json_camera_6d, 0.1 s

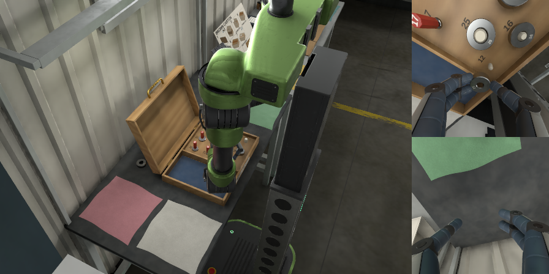R 85 -319 2006, -14 61 78, -60 57 -56, 64, tips 0 -41 145, 12 40 147, -12 40 147. L 106 91 1658, 1 83 56, 100 -5 6, 28, tips 0 24 145, 12 -21 147, -12 -21 147. Base. Camera 1357, 0 -69 -73
{"right": {"position": [0.085, -0.319, 2.006], "rotation": [0.784, 0.550, -0.287, -0.604, 0.569, -0.558], "gripper": 0.064, "thumb": [0.000, -0.041, 0.145], "index": [0.012, 0.040, 0.147], "middle": [-0.012, 0.040, 0.147]}, "left": {"position": [0.106, 0.091, 1.658], "rotation": [-0.076, -0.561, 0.824, 0.997, -0.050, 0.058], "gripper": 0.028, "thumb": [0.000, 0.024, 0.145], "index": [0.012, -0.021, 0.147], "middle": [-0.012, -0.021, 0.147]}, "base": [0.000, 0.000, 0.000]}

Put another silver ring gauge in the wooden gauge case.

{"right": {"position": [0.085, -0.319, 2.005], "rotation": [0.784, 0.550, -0.287, -0.604, 0.570, -0.558], "gripper": 0.064, "thumb": [0.000, -0.041, 0.145], "index": [0.012, 0.041, 0.147], "middle": [-0.012, 0.040, 0.147]}, "left": {"position": [0.125, 0.087, 1.672], "rotation": [0.029, -0.561, 0.827, 1.000, 0.020, -0.021], "gripper": 0.013, "thumb": [0.000, 0.012, 0.141], "index": [0.012, -0.012, 0.144], "middle": [-0.012, -0.011, 0.143]}, "base": [0.000, 0.000, 0.000]}
